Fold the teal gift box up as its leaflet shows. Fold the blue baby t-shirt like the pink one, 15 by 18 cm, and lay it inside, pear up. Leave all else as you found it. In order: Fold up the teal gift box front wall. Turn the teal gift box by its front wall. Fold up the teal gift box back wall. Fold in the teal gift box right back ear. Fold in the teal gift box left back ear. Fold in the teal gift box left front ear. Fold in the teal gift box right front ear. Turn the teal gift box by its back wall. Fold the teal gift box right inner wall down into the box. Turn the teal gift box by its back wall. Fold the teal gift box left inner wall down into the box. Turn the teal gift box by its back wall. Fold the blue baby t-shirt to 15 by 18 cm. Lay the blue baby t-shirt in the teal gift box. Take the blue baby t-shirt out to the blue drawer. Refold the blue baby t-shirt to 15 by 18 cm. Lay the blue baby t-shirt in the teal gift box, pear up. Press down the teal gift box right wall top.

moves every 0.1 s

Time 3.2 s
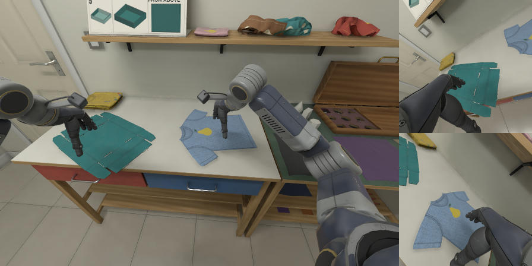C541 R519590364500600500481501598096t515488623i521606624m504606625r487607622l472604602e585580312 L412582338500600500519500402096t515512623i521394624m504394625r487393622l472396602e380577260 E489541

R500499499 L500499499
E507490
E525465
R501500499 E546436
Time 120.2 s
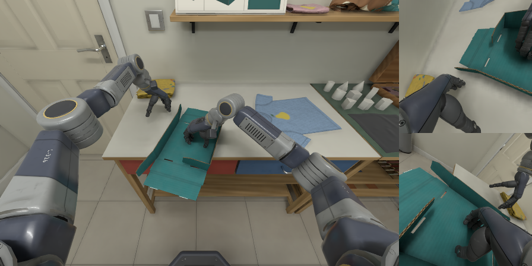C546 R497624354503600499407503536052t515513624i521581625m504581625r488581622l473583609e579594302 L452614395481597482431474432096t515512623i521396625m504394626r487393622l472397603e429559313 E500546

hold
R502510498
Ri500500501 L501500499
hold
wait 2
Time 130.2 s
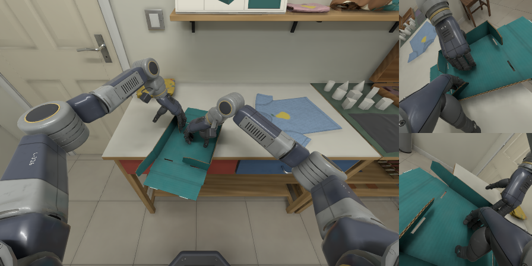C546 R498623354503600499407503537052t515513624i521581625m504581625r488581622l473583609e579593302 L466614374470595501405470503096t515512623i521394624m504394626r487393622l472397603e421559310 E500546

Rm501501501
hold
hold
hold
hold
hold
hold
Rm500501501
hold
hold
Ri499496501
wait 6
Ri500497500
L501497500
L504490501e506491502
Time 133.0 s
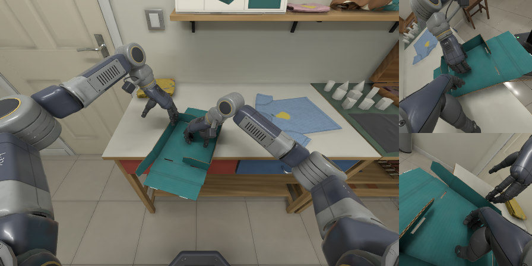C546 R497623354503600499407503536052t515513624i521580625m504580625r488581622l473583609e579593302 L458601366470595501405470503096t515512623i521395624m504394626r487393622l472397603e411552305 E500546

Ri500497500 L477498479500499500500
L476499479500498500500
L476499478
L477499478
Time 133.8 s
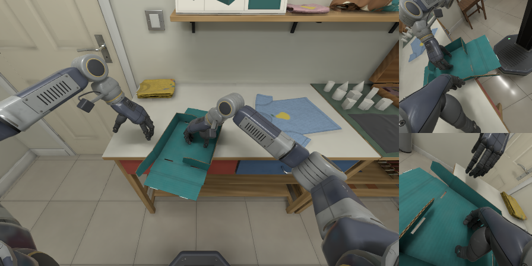C546 R498623354503600499407503536052t515513624i521580625m504580625r488581622l473583609e579593302 L438602346470595500405470499096t515512623i521395624m504394626r487393622l472397603e389552287 E500546

L483505475
L483505475
L484506476500499501500
L486508477e487502476
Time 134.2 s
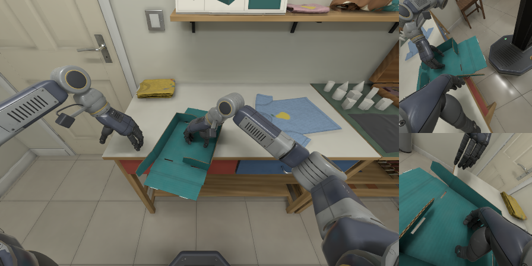C546 R498623354503600499407504536052t515513624i521580625m504580625r488581622l473583609e579594302 L430604335469595500405469497096t515512623i521395624m504394626r487393622l472397603e381555275 E500546

L490510479499499500500e490502480
L495513482
L499517484
L502519486
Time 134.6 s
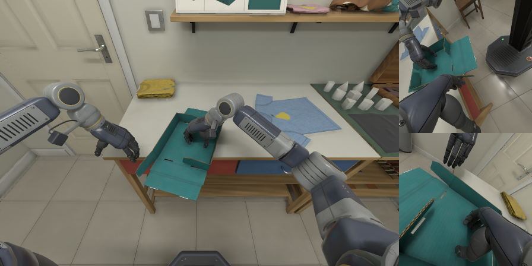C546 R498624354503600499407504536052t515513624i521580625m504580625r488581622l473583609e579594302 L428610328469595499405469497096t515512623i521395624m504394626r487393622l472397603e377558267 E500546

L503517489
Rm499502501 L502509493
hold
Ri501497501 L501500500
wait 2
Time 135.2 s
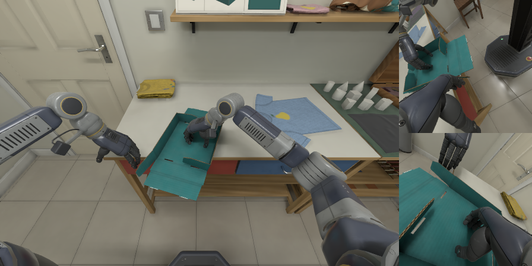C546 R498623354503600499407503536052t515513624i521580626m504580625r488581622l473583609e579594302 L429615325469595499405469497096t515512623i521395624m504394626r487393622l472397603e377561265 E500546

Rm500502501
L502499500
hold
L501499500
Ri500498500
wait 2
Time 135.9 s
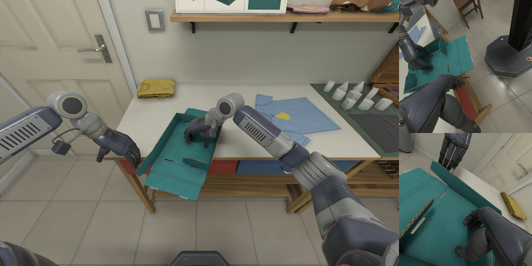C546 R498623354503600499407503537052t515513624i521580626m504581625r488581622l473583609e579594302 L429615325469595499405469497096t515512623i521395624m504394626r487393622l472397603e377560265 E500546

Ri500498500 L507501496
L513502492e500498501
L516502491500499500500e500497501
Ri500498500 L517500490500498500500
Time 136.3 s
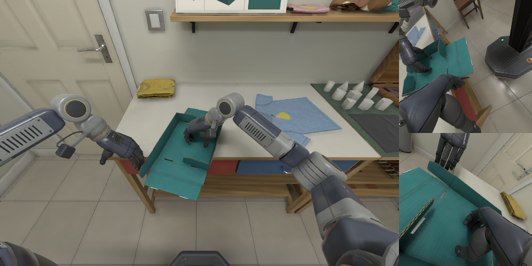C546 R498623354503600499407503537052t515513624i521580625m504580625r488581622l473583609e579594302 L433615322469595499405469496096t515512623i521395624m504394626r487393622l472397603e377560266 E500546

L518499489500498500500
L518499489500498500500
Rm501502501 L519499490500497500500m499499499
L521498492500497500500
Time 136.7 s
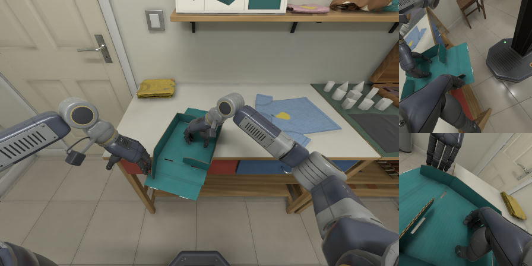C546 R498623354503600499407503537052t515513624i521580625m504580625r488581622l473583609e579594302 L441615318469595498405469493096t515512623i521395624m504395626r487393622l472397603e377559267 E500546

L523498495500497500500e505493512
L524498497500496500500
L524499499500496500500
L524499502500497500500m501500500
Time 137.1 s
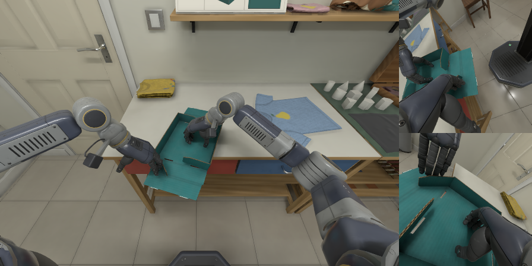C546 R498623354503600499407503537052t515513624i521580625m504581625r488581622l473583609e579593302 L451614316469595496406469487096t515512623i521395624m503393625r487394622l472398603e380557273 E500546

L523499506500497500500
L522499509500497500500
L519499513l500499500
Ri499498500 L516499517e512498519
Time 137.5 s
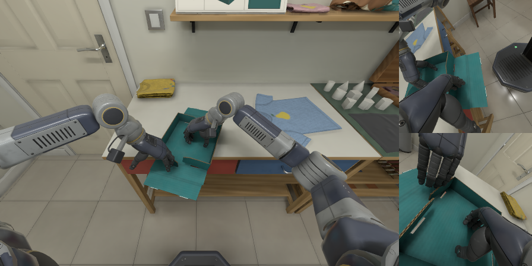C546 R498623354503600499407503537052t515513624i521580625m504581625r488581622l473583609e579593302 L460613320469595495406469484096t515512623i521395624m504393625r487394622l472397603e385556282 E500546

L513500519l500499500e513498518
L510500520e511500515
L506500521r500499499e509501512
L503500522
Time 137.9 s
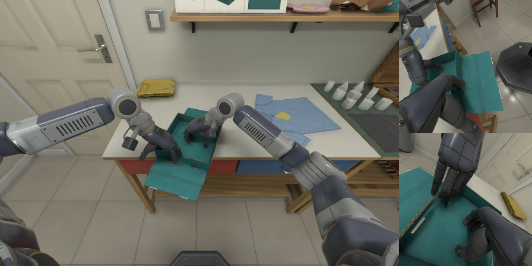C546 R498624354503600499407504536052t515513624i521580625m504581625r488581622l473583609e579594302 L464614329470595494406469484096t515512623i521395624m504393625r488394622l472397603e390556289 E500546

L501500521
Ri499498501m500501501 L499500520r500499500
L496500519
L494501518
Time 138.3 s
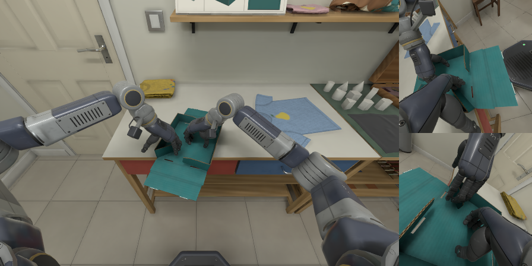C546 R498624354503600499407503536052t515513624i521580626m504581625r488581622l473583609e579594302 L463614338470595494406469484096t515512623i521395624m504393625r488393621l472397603e393558293 E500546

L493501517
L494500515r499500500e502499502
Rm501501501 L496500508
Ri500498500 L499500502
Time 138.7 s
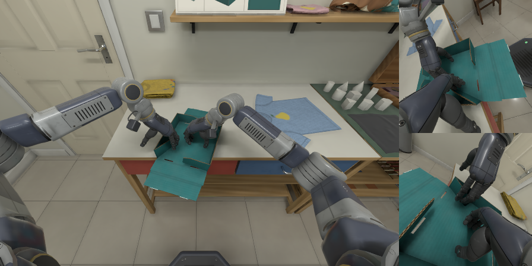C546 R498624354503600499407503536052t515513624i521580626m504581625r488581622l473583609e579594302 L461615344470595495406469484096t515512623i521395624m504393625r487393621l472397603e395558294 E500546

hold
hold
hold
Rm501500501
hold
hold
hold
Ri499498500
hold
hold
Rm500501500
hold
hold
Rm500500501
hold
hold
hold
hold
hold
hold
Ri500498500
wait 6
Ri501498501
hold
hold
hold
hold
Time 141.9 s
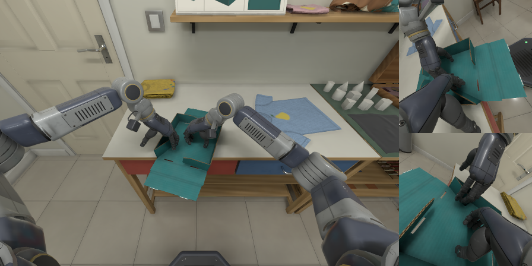C546 R498624354503600499407503536052t515513624i521580626m504581625r488581622l473583609e579594302 L461615344470595495406469484096t515512623i521395624m504393625r487393621l472397603e395558294 E500546

hold
L501491496
Ri500499500 L500482491500499500500
L498479491500497499500r500501500
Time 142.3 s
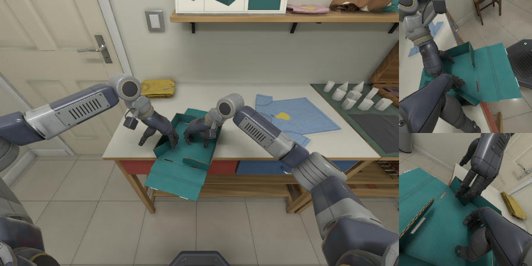C546 R498624354503600499407503536052t515513624i521580625m504581625r488581622l473583609e579594302 L461610341470595495406469483096t515512623i521395624m504394625r487393621l472397603e394556293 E500546

L496479492501495497500
L494482491501492496500e488493486
L493486488501491496500e486491482
L492490484502490496500e483495477
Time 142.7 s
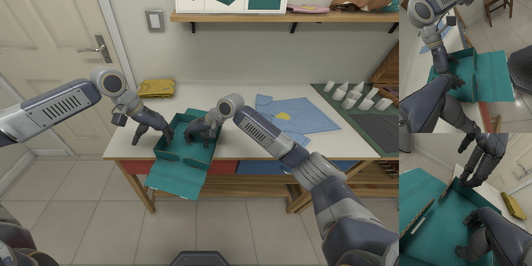C546 R498623354503600499407503536052t515513624i521580625m504580625r488581622l473583609e579593302 L458602337476597493407475471096t515512623i521395624m504393625r487394621l472397603e389552287 E500546

L491494480502489495500
L490496478502488495500
L491498476502487495500
L492499475502488494500
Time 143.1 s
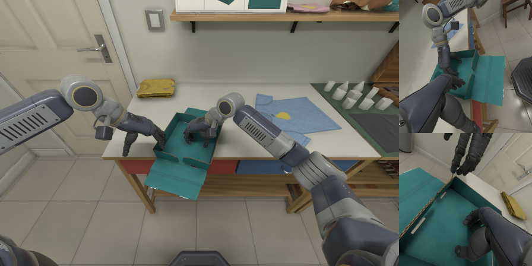C546 R498623354503600499407503536052t515513624i521580625m504580625r488581622l473583609e579593302 L454600327485599493413484454096t515512623i521395624m504394625r487394621l472397603e380553273 E500546

L493501474502488494500e484505463
L495503473503488495500e487504463
L498505472504488495500e489505461
L501507472504489495500
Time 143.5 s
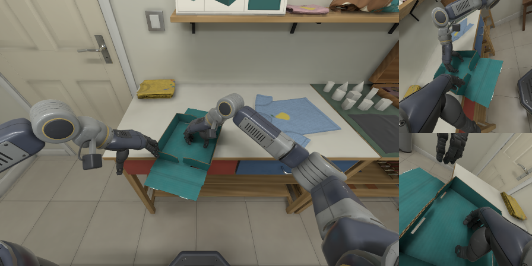C546 R498624354503600499407503536052t515513624i521580625m504580625r488581622l473583609e579594302 L453602315495600497422494438096t515512623i521395624m504394625r487394621l472397603e374556256 E500546

L503508472504489495500
L504509472504490495500
L505510472504490495500
Ri501499501e498500501 L505509473504490496500e501509461
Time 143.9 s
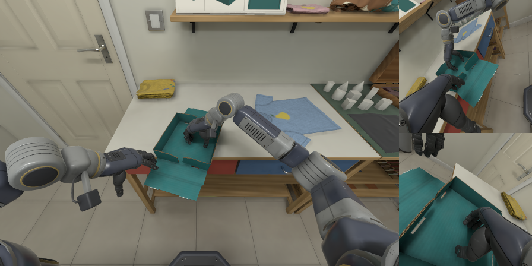C546 R498623354503600499407503536052t515513624i521580625m504580625r488581622l473583609e579594302 L455606303502600504433504426096t515512623i521395624m504394625r487394621l472397603e372561239 E500546

Rm499500501 L505508475504491496500e503508462
L504505483503494497500
L502502493
Ri501499500
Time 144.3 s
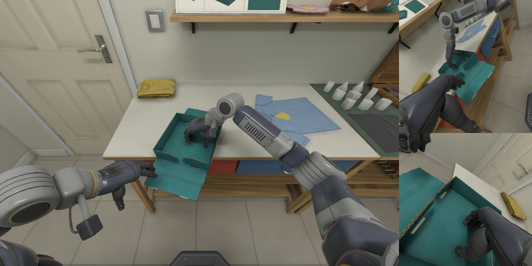C546 R498623354503600499407503536052t515513624i521580626m504580626r488581622l473583609e579594302 L456608298506600508439510422096t515512623i521395624m504394625r487394621l472397603e374564228 E500546

hold
hold
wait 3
Rm500501500
R503511498i501500500e498498499 L501501500e500499500
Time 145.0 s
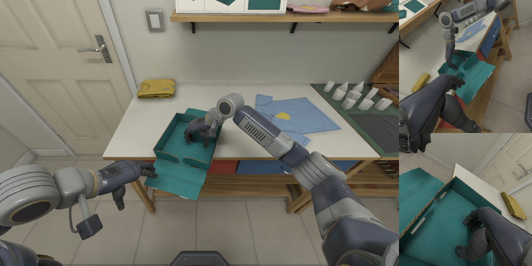C546 R498623354503600499407503536052t515513624i521580625m504580625r488581622l473583609e579594302 L456608298505600507438509422096t515512623i521395624m504394625r487394621l472397603e373564228 E500546

Re498496498 Le500497500
Re498495498 Le501496499
R503511497e498494497 Le501496498
Re498493497 L500500500e501496498
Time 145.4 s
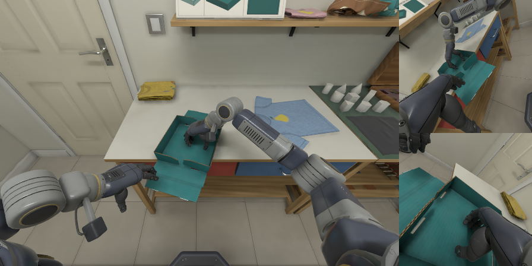C546 R498628354503600499407504537052t515513624i521580625m504581625r488581622l473583609e579596301 L456613298505600507438509422096t515512623i521395624m504394625r487394621l472397603e374567227 E500546

Re497492496 Le502495497
Ri500499501e497490496 Le503495497
Rm500500501e497489496 Le503495496
Re496490496 Le503495496
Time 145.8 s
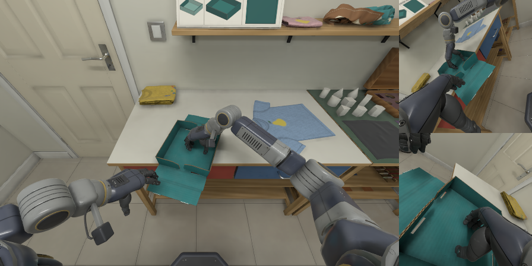C546 R498636354503600499407504537052t515513624i521580625m504580625r488581622l473583609e579599299 L456621298505600507438509422096t515512623i521395624m504394625r487394621l472397603e375572226 E500546

Re496490496 Le503494496
Re495489496 Le504494496
Re495488496 Le504493496
Re495488496 Le504492495
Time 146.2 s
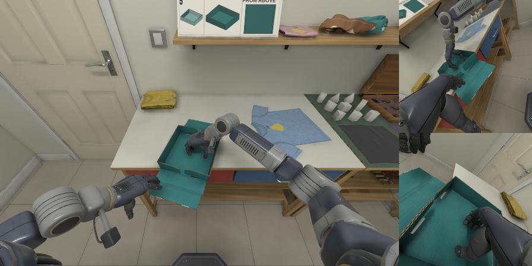C546 R498644354503600499407504537052t515513624i521580625m504580625r488581622l473583609e578602297 L456629298505600507438509422096t515512623i521395624m504394625r487394621l472397603e376578224 E500546

Re495488496 Le505492495
Re495487496 Le505492496
Re495489497 Le504492497
R503511497e495492498 L501499499e503494498
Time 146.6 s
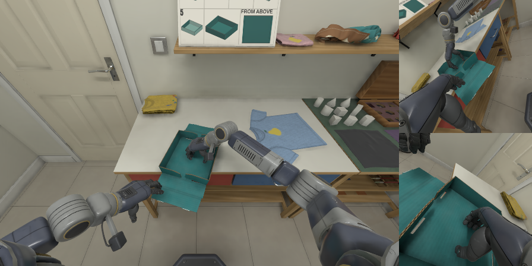C546 R498653354503600499407503537052t515513624i521580625m504580625r488581622l473583609e577606295 L456638298505600507438509422096t515512623i521395624m504394625r487394621l472397603e378583222 E500546

Re496494499 Le502496498
R503510498
hold
hold
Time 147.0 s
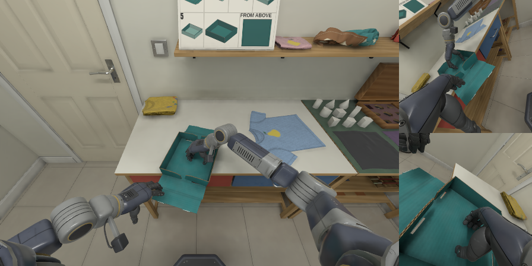C546 R498655355503600499407503536052t515513624i521580625m504580625r488581622l473583609e576606295 L456640298505600507438509422096t515512623i521395624m504394625r487394621l472397603e379584222 E500546

Ri500501500
hold
R503510497m500501501
hold
hold
hold
hold
Rm500502501
hold
hold
Ri499501501
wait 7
Ri500501500
hold
Rm501501501
hold
hold
Ri500501501
R503510498
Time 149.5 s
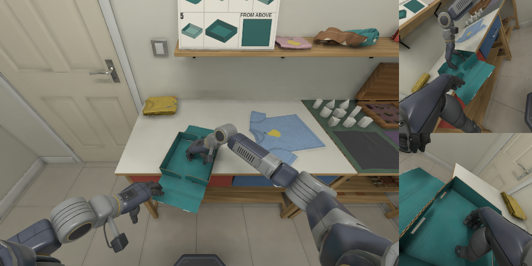C546 R498655354503600499407504536052t515513624i521580625m504580625r488581622l473583609e577606295 L456640298505600507438509422096t515512623i521395624m504394625r487394621l472397603e379584222 E500546

R503510502
R503510508
R503510515
R504511519
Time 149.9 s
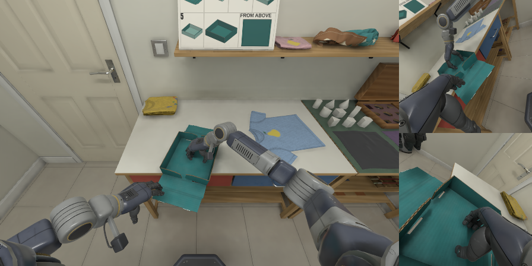C546 R497655358503600498407504536050t515513624i522578626m505579625r488581622l473583609e574605297 L456640298505600508438509422096t515512623i521395624m504394625r487394621l472397603e379584222 E500546

R504511520m499503501
R504510521i498505500
R504511521m498504501
R504511520i497506500
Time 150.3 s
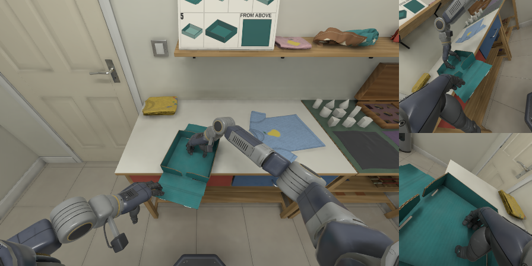C546 R497655366504600498407504535050t515513624i522577625m505578625r488581622l473583609e570602301 L456640298505600508438509422096t515512623i521395624m504394625r487394621l472397603e379584222 E500546

R504510519
R504510518i497507500m499505501
R504510513
Rm499506501
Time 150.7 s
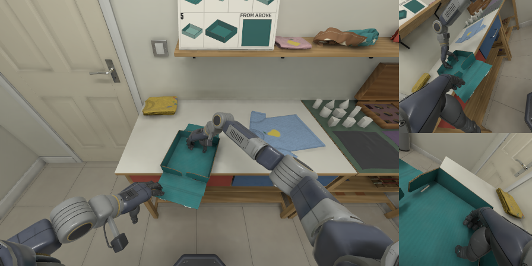C546 R497655372504600498407504535051t515513624i521579625m504579625r488581622l473583609e565599304 L456640298505600508438509422096t515512623i521395624m504394625r487394621l472397603e379584222 E500546

Ri498506501
hold
hold
Ri499503501
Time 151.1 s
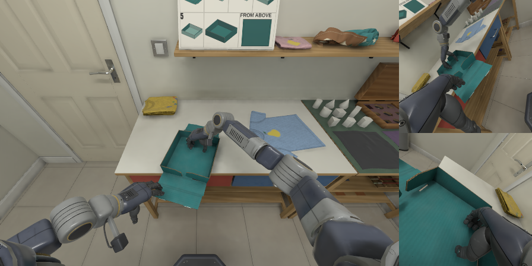C546 R498655373504600499407504536054t515513624i520583625m504581625r488581622l473583609e565599304 L456640298505600508438509422096t515512623i521395624m504394625r487394621l472397603e379584222 E500546

Ri500501501
hold
Ri500498500m500502501
Ri500497500m500501501
Ri501496500
Ri501496500m500501501
Ri501495500m500501501
Rm500501501
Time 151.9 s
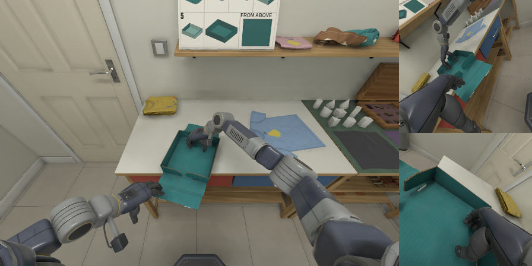C546 R497655373503600499407503536054t515513624i521584625m504581625r488581622l473583609e565599304 L456640298505600507438509422096t515512623i521395624m504394625r487394621l472397603e379584222 E500546

Ri500494500
Rm499501501
Ri500493500
Rm499501501
Ri501492500
Rm500501501
Ri501491500
hold
Ri501490500
Rm499501501
hold
Ri500489500
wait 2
R505511497
R505509497t500499500m500502501r500501500l500501500
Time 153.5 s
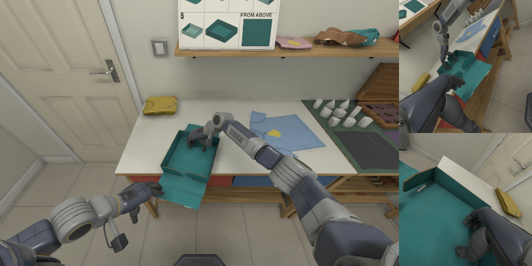C546 R497655373503600499407503537052t515513624i521581626m504580626r488581622l473583609e565599304 L456640297505600507438509422096t515512623i521395624m504394625r487394621l472397603e379584222 E500546

R505502496i500491499e499495502
R504494495m500503500l500501500e502492503
R501486495499499498500i500501500m500501500
R499479494i500508500m500500499
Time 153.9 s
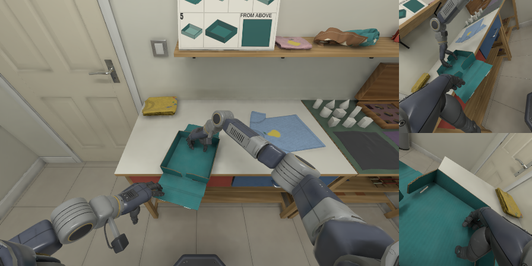C546 R498652371506600498407506536051t515513624i521574625m504583626r488582622l473584609e566597303 L456641297505600507438509422096t515512623i521395624m504394625r487394621l472397603e379585220 E500546

R500478492500499501500i500508500m500499499
R501479490501498501500
R503481489501497502500i500502500
R506484488
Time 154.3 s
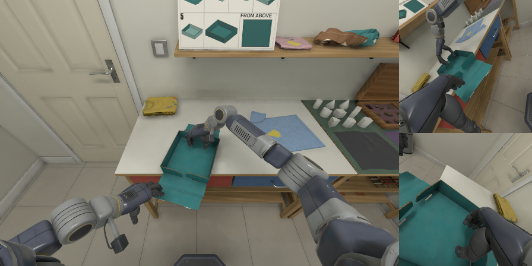C546 R498643367504600499406504533054t515512624i521581625m504582625r488582622l473584609e571597303 L456641297505600507438509422096t515512623i521395624m504394625r487394621l472397603e379584221 E500546

R511489487500498502500
R515493486501498503500m500499500
R518496485501498503500e520508487
R520498485500498502500l500499500e520507486
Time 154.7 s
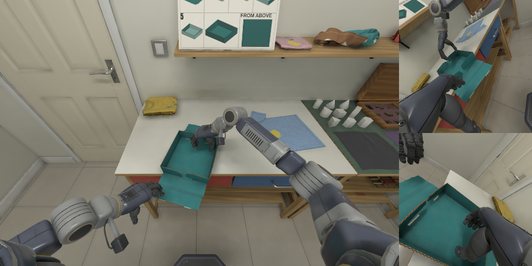C546 R505641361500600500405500530054t515512624i521581625m504581625r488582622l473584609e578600298 L456641297505600507438509422096t515512623i521395624m504394625r487394621l472397603e379584221 E500546

R521500485500498502500e518508485
R520500485501498503500t500501500i500499500r500499500
R519501486
R517503487500499502500t500502500l500499500
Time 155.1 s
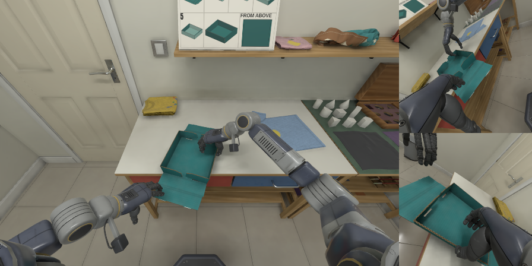C546 R513641355497600501404496528053t515513624i521580625m504581625r488581622l473583609e586604291 L456641297505600507438509422096t515512623i521395624m504394625r487394621l472397603e379584221 E500546

R513507490500499502500t500507500i500497500m500498500r500499500
R509510493500499501500t500501500i500499500m501500500r500498500l500498500
R506514495t500506499i500496500m500498500l500499500
R503516497t500499500i500499500m500498500r500498500l500499500
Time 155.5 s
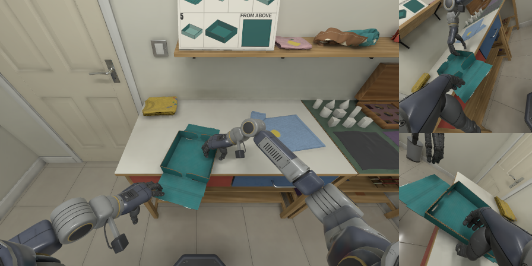C546 R516646352495600501404495527046t515518624i521577625m504580625r488579622l473581609e588608285 L456641297505600507438509422096t515512623i521395624m504394625r487394621l472397603e379584221 E500546

R502518499l500499500
R501516499
hold
hold
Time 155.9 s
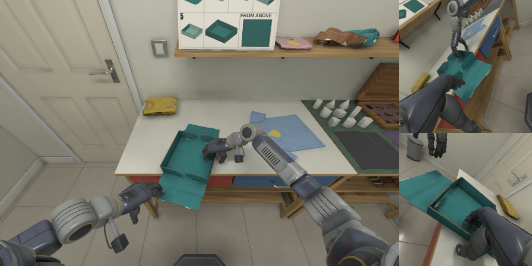C546 R517651352495600501404495527047t515516624i521578625m504578625r488578622l473580609e587610284 L456641297505600507438509422096t515512623i521395624m504394625r487394621l472397603e379584221 E500546

Rt500501500i500499500m500499500r500498500l500499500
Rt500505500i500495500m500495500r500495500l500495500
Rr500495500
R500500499t500505500i500495500m500495500r500495500l500495500
Rt500504500i500496500m500495500r500495500l500495500
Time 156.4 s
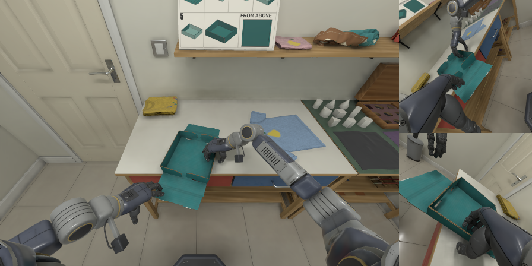C546 R517651352495600501404495527037t515521624i521573625m504573625r488573622l473575609e587610284 L456641297505600507438509422096t515512623i521395624m504394625r487394621l472397603e379584221 E500546

Rt500504500i500496500m500496500r500495500l500495500
Rt500504500i500496500m500495500r500495500l500495500
Rt500504500i500496500m500495500r500495500l500495500
Rt500505500i500496500m500495500r500495500l500495500
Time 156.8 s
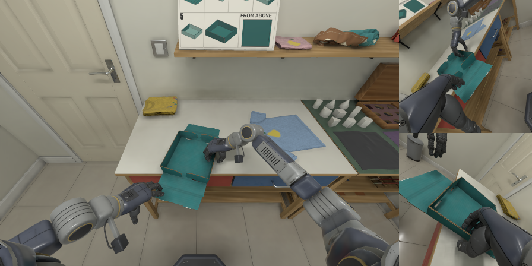C546 R516652352495600501404495527027t515525625i521567625m504567625r488567622l473569609e587610284 L456641297505600507438509422096t515512623i521395624m504394625r487394621l472397603e379584221 E500546

Rt500505500i500495500m500495500r500495500l500495500
Rt500505500i500495500m500495500r500495500l500495500
Rt500505500i500495500m500495500r500495500l500495500
Rt500505500i500495500m500495500r500495500l500495500
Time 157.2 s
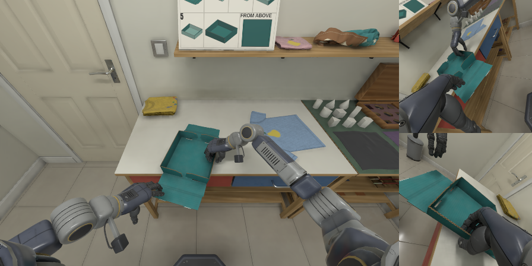C546 R516652352495600501404495527015t515531625i521561625m504561625r488560622l473563609e587610284 L456641297505600507438509422096t515512623i521395624m504394625r487394621l472397603e379584221 E500546

Rt500505500i500495500m500495500r500495500l500495500
Rt500505500i500495500m500495500r500495500l500495500
Rt500505500i500495500m500495500r500494500l500495500
Rt500505500i500495500m500495500l500495500
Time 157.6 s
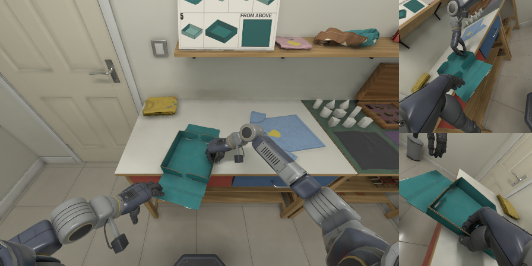C546 R516652352495600501404495527003t515537625i521555626m504555625r488554622l473556609e587610284 L456641297505600507438509422096t515512623i521395624m504394625r487394621l472397603e379584221 E500546

Rt500505500i500495500m500496500
Rt500507498i500497499m500499499r500498499l500496500
Rt501514494i499495497m500498498r500497499
R501500500t502521490i499491495m501496497r500496498
